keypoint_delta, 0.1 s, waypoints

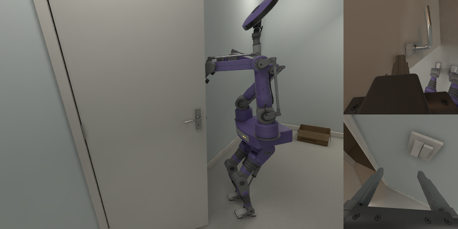R 274 170 1565, -69 68 27, 37 1 93, 80. L 151 255 1110, -12 82 -56, -17 53 83, 0. Camera 1385, -2 30 95, 100 8 0

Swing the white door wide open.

R501500500499499500499499500 L512499463499503505500499498
